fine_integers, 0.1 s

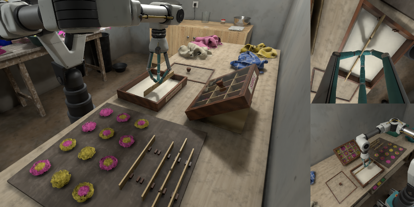R 440 174 70, 1 -3 -100, -100 -3 -1, 0, tips 0 -8 199, 4 3 199, -3 3 199. Base. Camera 879 -474 472, -48 68 -56, 82 57 -1
43980,17413,7046,22469,-21747,370,0,0,-810,19881,448,329,19870,-328,336,19891,0,0,0

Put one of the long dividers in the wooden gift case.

43937,17269,6366,22643,-21919,25,2051,0,1033,19155,-1658,-942,18765,1750,-1043,18818,0,-1,1
